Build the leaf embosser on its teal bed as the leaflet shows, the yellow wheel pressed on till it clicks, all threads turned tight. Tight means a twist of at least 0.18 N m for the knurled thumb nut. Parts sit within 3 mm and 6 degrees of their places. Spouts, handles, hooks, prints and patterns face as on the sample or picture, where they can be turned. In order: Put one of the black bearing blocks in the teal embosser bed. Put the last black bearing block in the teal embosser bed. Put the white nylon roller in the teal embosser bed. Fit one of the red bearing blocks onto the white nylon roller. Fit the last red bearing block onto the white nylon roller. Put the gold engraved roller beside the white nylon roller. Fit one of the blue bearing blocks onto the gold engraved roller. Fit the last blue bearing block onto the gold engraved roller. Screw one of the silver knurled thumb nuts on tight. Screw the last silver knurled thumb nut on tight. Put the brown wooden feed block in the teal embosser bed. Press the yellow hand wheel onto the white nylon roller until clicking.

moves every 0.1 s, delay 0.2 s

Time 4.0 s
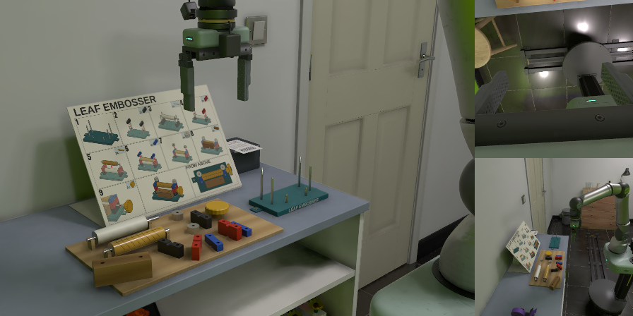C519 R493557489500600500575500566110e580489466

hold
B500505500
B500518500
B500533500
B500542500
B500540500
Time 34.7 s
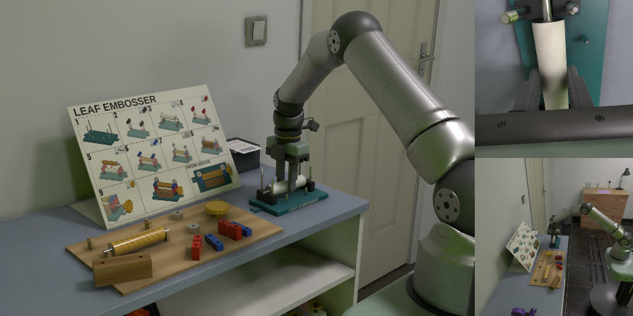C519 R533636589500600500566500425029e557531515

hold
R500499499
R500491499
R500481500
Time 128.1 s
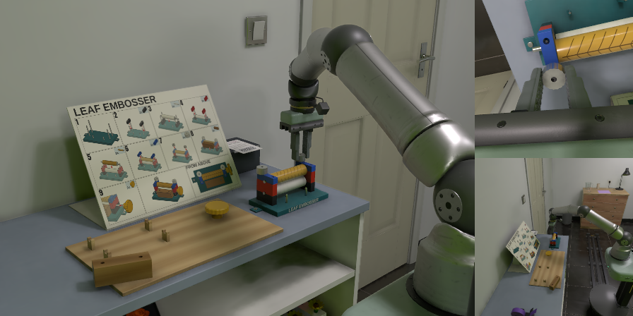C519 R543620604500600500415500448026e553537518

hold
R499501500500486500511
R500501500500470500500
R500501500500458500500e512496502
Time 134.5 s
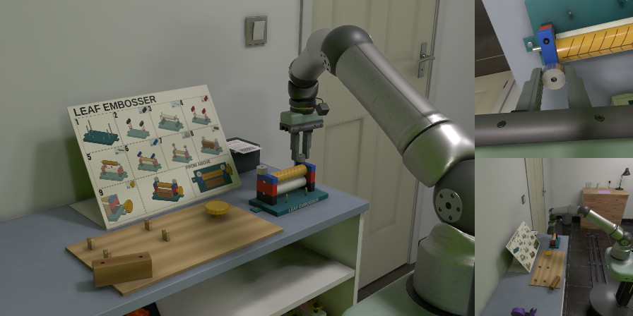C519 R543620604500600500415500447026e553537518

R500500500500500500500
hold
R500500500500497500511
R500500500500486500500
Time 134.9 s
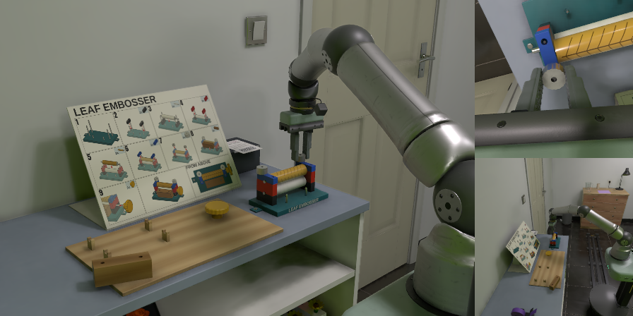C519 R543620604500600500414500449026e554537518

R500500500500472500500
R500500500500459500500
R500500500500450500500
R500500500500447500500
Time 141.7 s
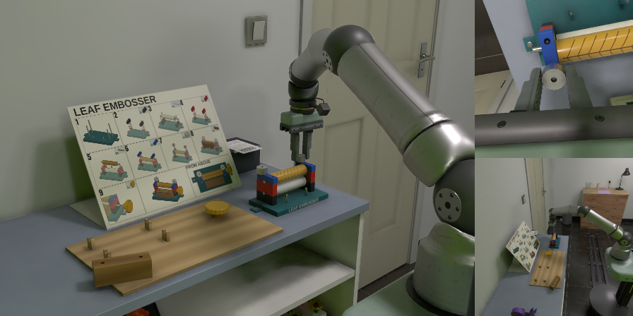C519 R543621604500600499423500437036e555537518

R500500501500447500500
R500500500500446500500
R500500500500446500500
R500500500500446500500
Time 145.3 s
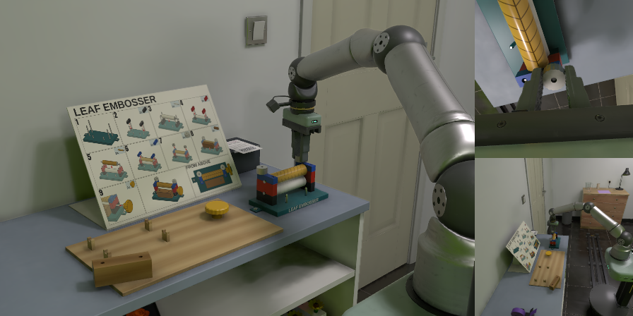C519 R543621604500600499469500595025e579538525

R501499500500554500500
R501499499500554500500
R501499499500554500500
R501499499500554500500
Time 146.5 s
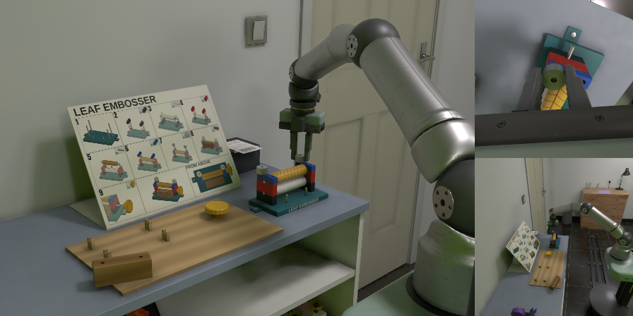C519 R543621604500600501587500451025e567534521

R499499499500554500500
R499499499500554500500
R499499499500553500500
R499499499500553500500
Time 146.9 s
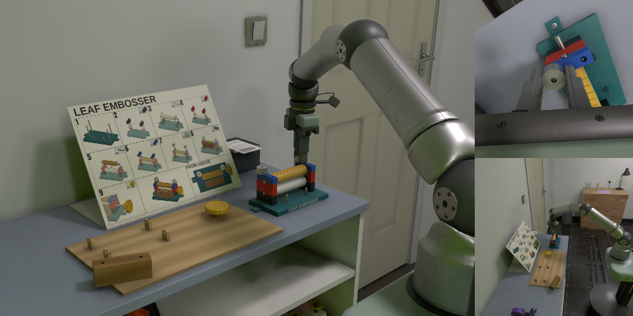C519 R544621604500600500512500401025e560535519

R499499500500554500500
R499499500500553501500
R499499500500545501500
R499499500500534501500
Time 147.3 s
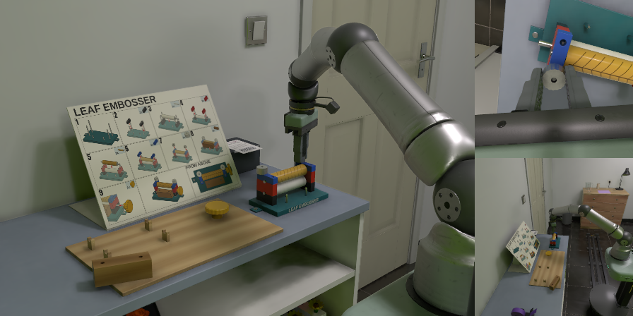C519 R543621604501600500443500418025e556536518

R499499500500519500500
hold
hold
R499499500500486501511
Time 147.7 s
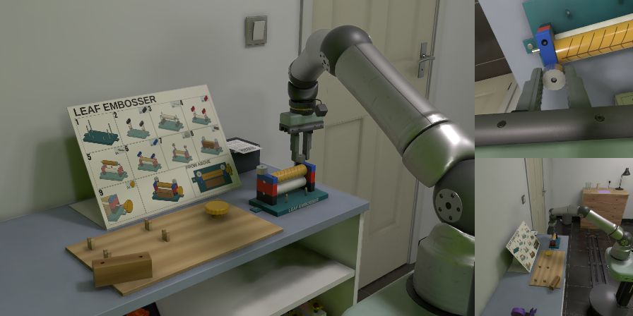C519 R543621604501600500414501449025e553537518

R499499500500471501500
R500500500500459500500
R501501500500451500500
R500500500500448500500
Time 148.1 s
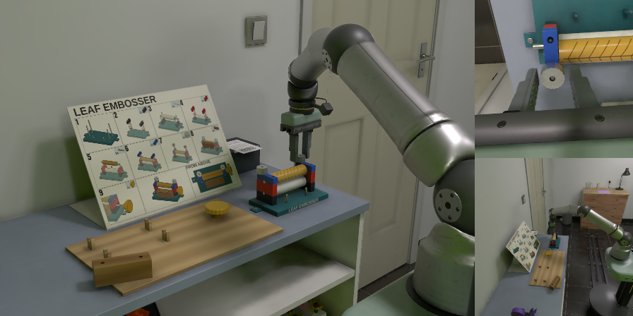C519 R543621604500600500433500426036e554537518

R501500500500447500500
R500500500500447500500e515497504
R500500500500447500500
R500500500500447500500
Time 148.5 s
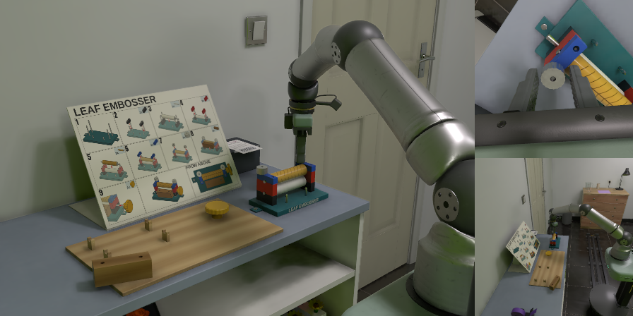C519 R543621604500600500517500401036e561535519

R500500500500447500500
R500500500500447500500
R500500500500447499500
R500500500500447499500
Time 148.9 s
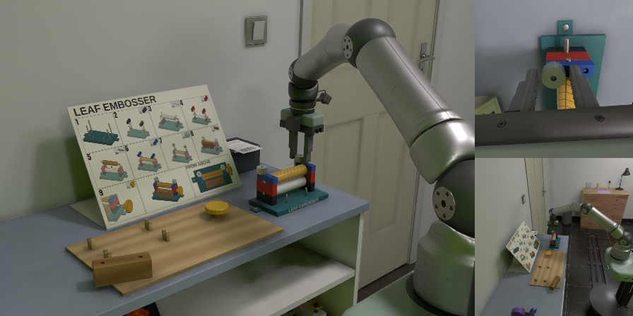C519 R543621604500600501578501437036e565534520

R500500500500447500500
R500500500500447500500
R500500500500447500500
R500500500499448500500
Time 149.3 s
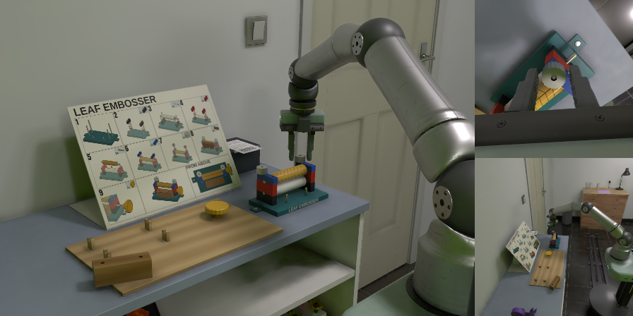C519 R543621604500600501599500514036e569534522

R500500500500447500500
R500500500500447500500
R501500500500448500500
R500501500500447500500
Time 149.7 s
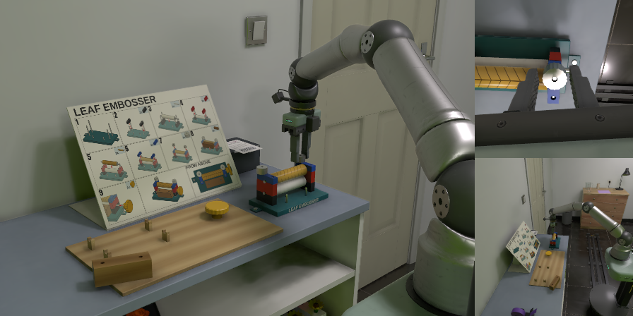C519 R543621604499600500558500582036e574535523

R500501500500447500500
R500500500500447500500
R500500500500447500500
R500500500500447500500e512506504
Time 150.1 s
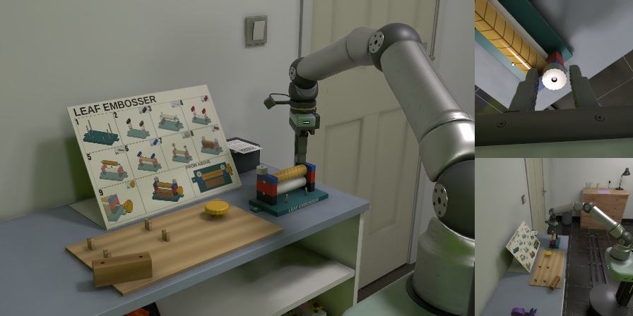C519 R543621604500600499470500595036e579537525

R500500500500449500500
R500500500500457500500
R499499500501466500500
R500500500501481500500
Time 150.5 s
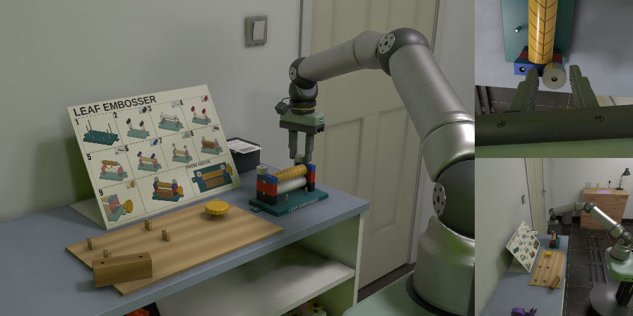C519 R543621604500600499417500555036e583539527

hold
hold
hold
R500500500500513500464
R500500500500528500500
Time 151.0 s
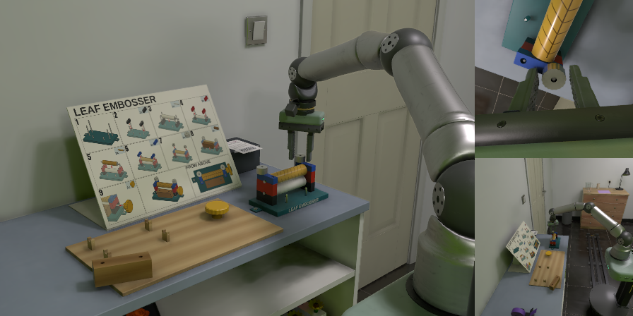C519 R543621604500600500406500534036e584539527

R500500500500539500500
R500500500500547500500
R500500500500551500500
R500500500500551501500
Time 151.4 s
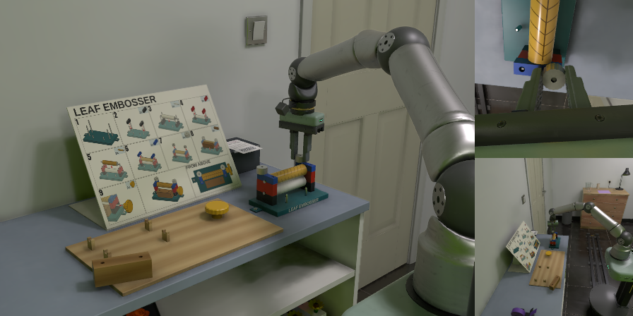C519 R543621604500600500431500572025e581538526

R500500500500551501500
R500500500500551500500
R500500499500551500500
R500500499500551500500
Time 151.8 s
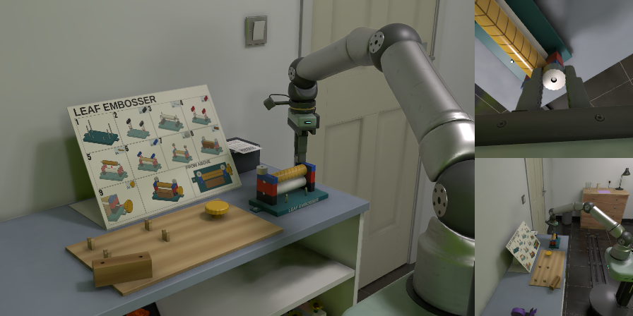C519 R543621604500600500503500600025e577536524

R500500499500551500500e494497497
R500500499500551500500
R500500499500551500500
R500500499500551500500
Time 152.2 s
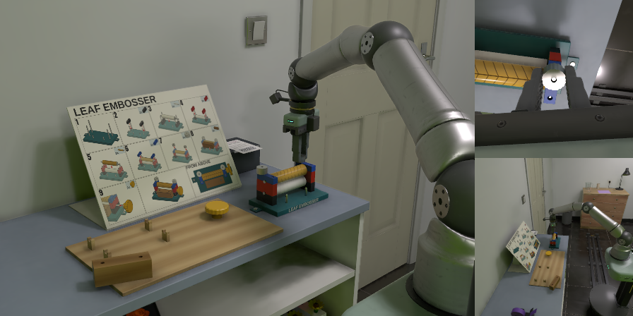C519 R543621604500600500566500575025e574536524

R500500499500551500500
R500500499500551500500
R500500499500551500500
R500500499500551500500
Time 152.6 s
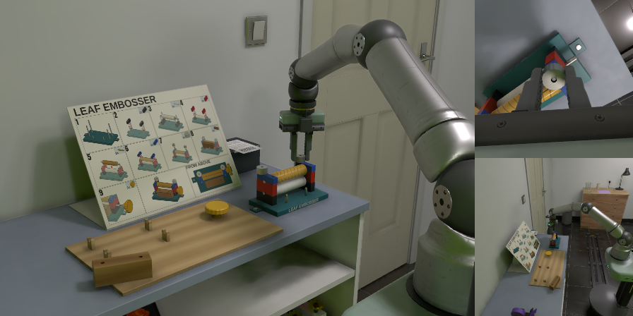C519 R543621604500600500600500506025e570535522

R500500499500551500500
R499500499500551500500
R499500499500551500500
R499500499500551500500
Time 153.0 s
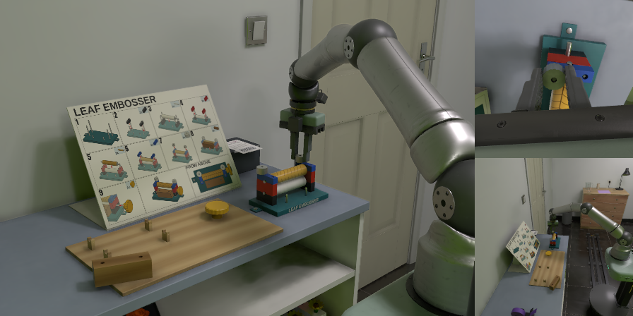C519 R543621604500600500575500434025e565535521

R499500499500551500500
R499500499500551500500
R500500500500496500500
hold
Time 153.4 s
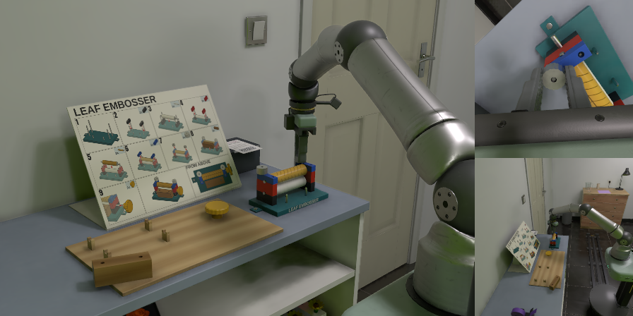C519 R543621604500600500498500400025e558536519

hold
hold
hold
R500500500500497500540
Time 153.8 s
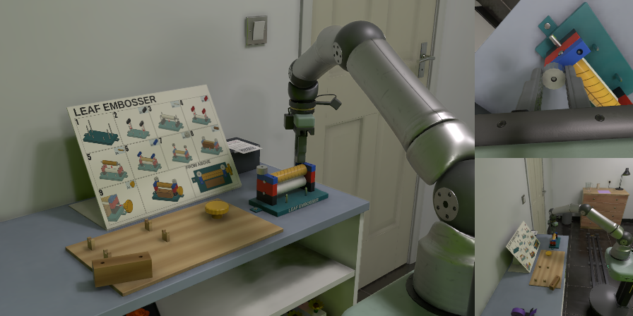C519 R543621604500600500508500400025e560535519

R500500500500497500540
R500500500500498500540
R500500500500499500540
R500500500500499500540
R500500500500500500512
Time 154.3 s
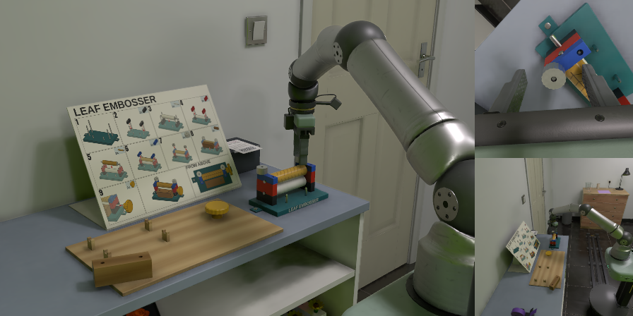C519 R543621604500600500510500401083e560535519

R500499500500500500500
R499493498500499500500
R496486494500497500500
R484484481500492500500
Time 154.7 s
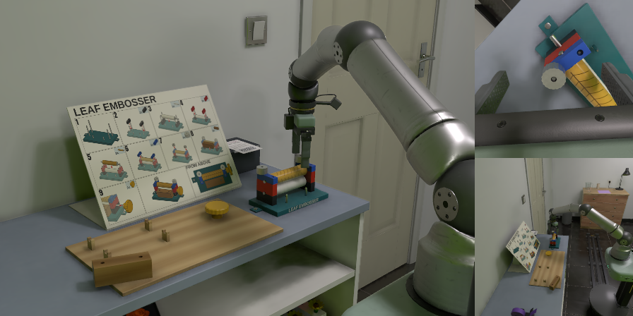C519 R543621604500600500511500401110e560535519

R472486466500485500500
R464491455500480500500
R461497450500478500500
R459501449500478500500
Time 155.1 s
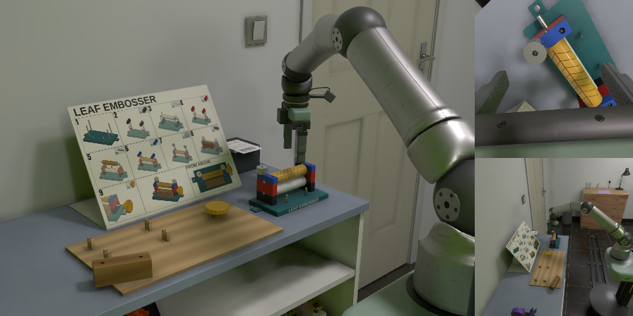C519 R536615596500600500524500403110e557527513

R458502449500478500500
R459502449499477499500
R459502448499477499500
R459502449500478500500
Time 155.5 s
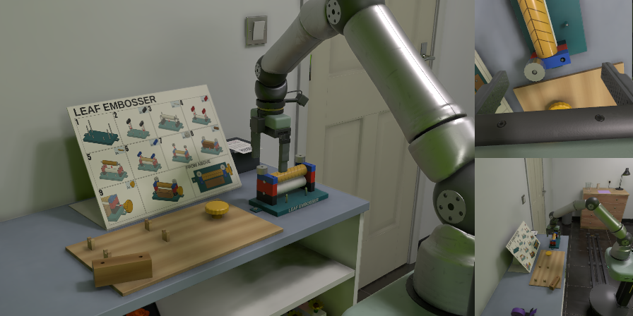C519 R518615573500600501555501416110e552515499

R459502449500478500500
R459502449499477500500
R458503449499477500500e491495484
R459502449500478500500e490497485
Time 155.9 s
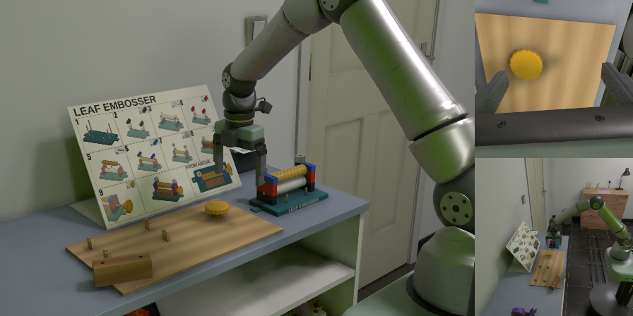C519 R498616547500600501583500445110e546509486

R459502449500478500500
R459502448499477500500
R459502449499477500500
R459502449500478500500
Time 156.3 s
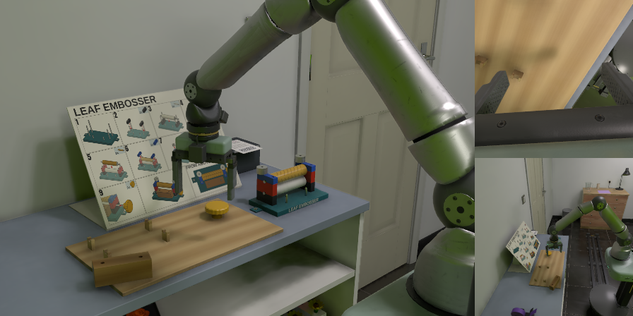C519 R479617524500600500597500477110e540508479

R459502449500478501500
R461503452500478501500
R464505456500480500500
R469508461500484500500
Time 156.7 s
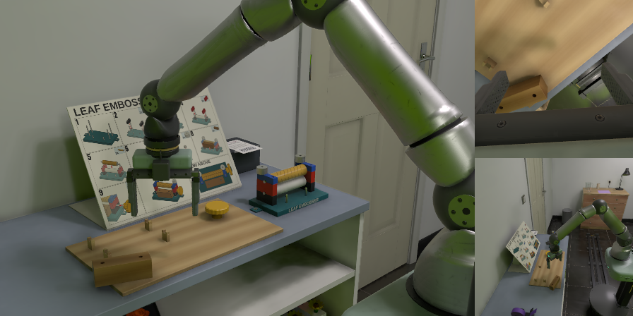C519 R463617504500600500600500508110e534510474

R475511469500487500500
R485514481500491500500
R493516491
R498516497499499501500
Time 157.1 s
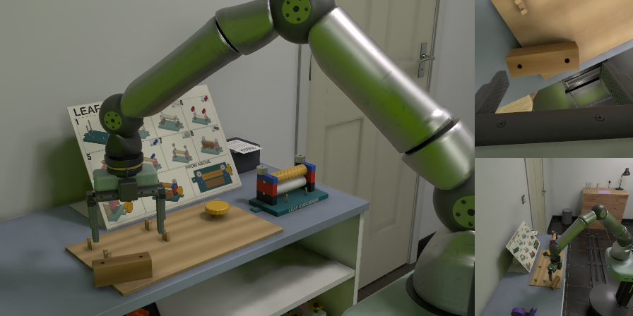C519 R449622486500600500594500535110e524517469

R499514500
R500508501500500500500
hold
R500500500
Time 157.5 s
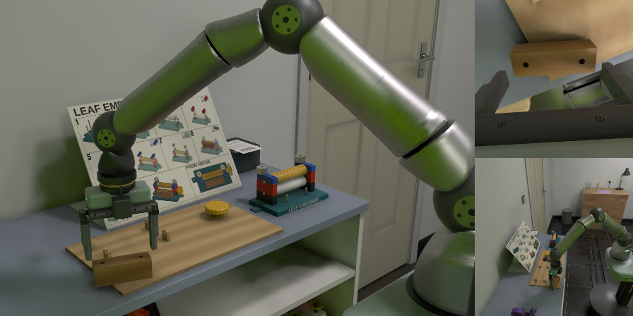C519 R448628484500600500593500537110e522519470

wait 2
R500501500
R500504501500501500500
R500505501
R500505501
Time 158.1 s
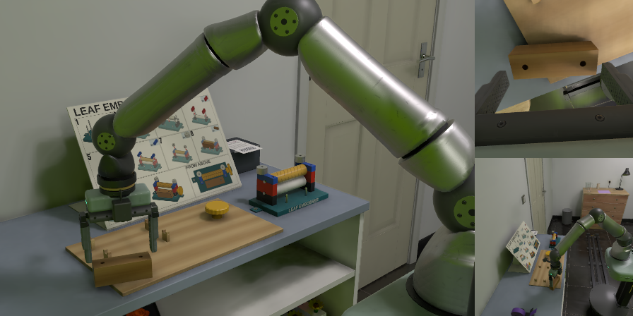C519 R448629484500600500593500537110e522520470

R500505500
R500505500
R500505500
R500506500
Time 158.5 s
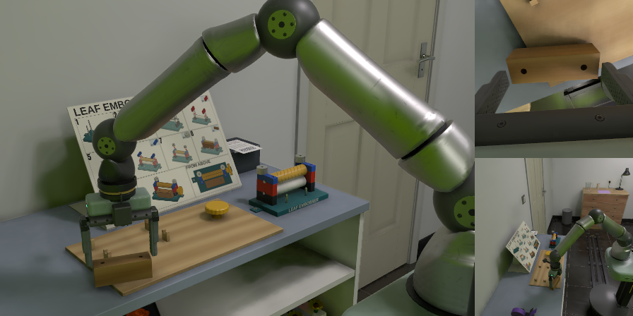C519 R448631485500600500593500536110e521521470

R500506500
R500505500
R500504500
R500505500
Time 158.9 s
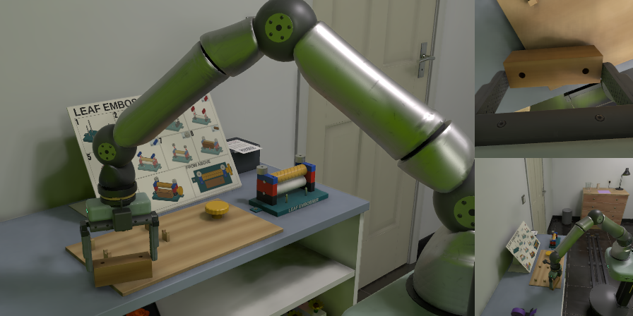C519 R448634485500600500593500536110e520522470

hold
hold
R500500500
hold
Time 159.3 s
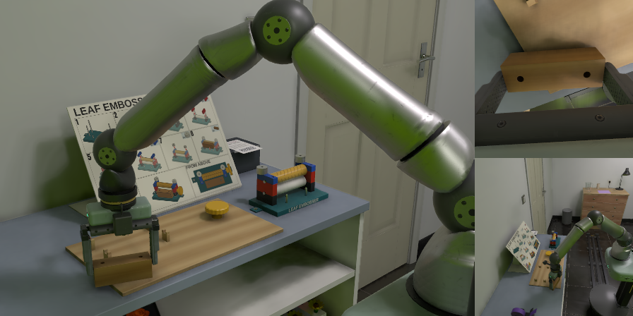C519 R448635485500600500593500536110e519523470

R500500500500500500460
R500500500500500500460
R500500500500500500460
R500500500500500500490
R500499500500500500490
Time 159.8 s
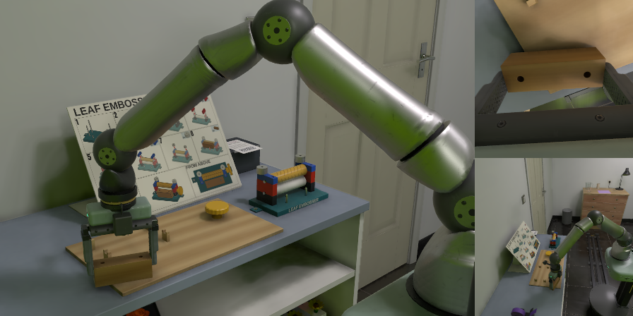C519 R448635485500600500593500536107e519523470

R500493500500500500490
R501484501
R506473507
R514465515500499500500
R525468526500497500500
